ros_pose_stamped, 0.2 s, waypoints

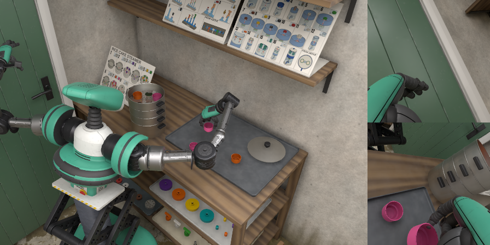R 530 -349 953, 20 6 -98, -32 95 -1, 28, tips 15 17 125, 16 74 125, 6 45 62, -10 43 56, -22 42 51. L 149 471 1309, 72 30 -62, -45 -48 -75, 96, tips 15 12 123, 21 -106 124, 4 -106 125, -13 -107 122, -28 -104 102. Base. Camera -699 -896 2052, 68 38 -63, 49 -87 0
right_pose: {position: {x: 0.5298, y: -0.3494, z: 0.9529}, orientation: {x: -0.163, y: 0.981, z: 0.013, w: 0.105}}
right_gripper: {position: 0.0277}
right_thumb: {thumb_x: 0.0150, thumb_y: 0.0166, thumb_z: 0.1245}
right_index: {index_x: 0.0157, index_y: 0.0739, index_z: 0.1254}
right_middle: {middle_x: 0.0063, middle_y: 0.0448, middle_z: 0.0624}
right_ring: {ring_x: -0.0101, ring_y: 0.0428, ring_z: 0.0560}
right_little: {little_x: -0.0220, little_y: 0.0416, little_z: 0.0506}
left_pose: {position: {x: 0.1495, y: 0.4713, z: 1.3093}, orientation: {x: -0.812, y: 0.390, z: -0.287, w: 0.325}}
left_gripper: {position: 0.0960}
left_thumb: {thumb_x: 0.0151, thumb_y: 0.0120, thumb_z: 0.1231}
left_index: {index_x: 0.0211, index_y: -0.1057, index_z: 0.1242}
left_middle: {middle_x: 0.0040, middle_y: -0.1062, middle_z: 0.1253}
left_ring: {ring_x: -0.0125, ring_y: -0.1069, ring_z: 0.1215}
left_little: {little_x: -0.0281, little_y: -0.1044, little_z: 0.1022}
base: {forward: 0.0000, left: 0.0000, turn_left: 0.000}

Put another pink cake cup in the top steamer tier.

right_pose: {position: {x: 0.5321, y: -0.3059, z: 0.9855}, orientation: {x: -0.167, y: 0.980, z: 0.014, w: 0.105}}
right_gripper: {position: 0.0125}
right_thumb: {thumb_x: 0.0162, thumb_y: 0.0318, thumb_z: 0.1224}
right_index: {index_x: 0.0172, index_y: 0.0594, index_z: 0.1224}
right_middle: {middle_x: 0.0063, middle_y: 0.0448, middle_z: 0.0623}
right_ring: {ring_x: -0.0102, ring_y: 0.0431, ring_z: 0.0559}
right_little: {little_x: -0.0215, little_y: 0.0412, little_z: 0.0508}
left_pose: {position: {x: 0.1493, y: 0.4714, z: 1.3093}, orientation: {x: -0.812, y: 0.390, z: -0.287, w: 0.325}}
base: {forward: 0.0000, left: 0.0001, turn_left: 0.000}
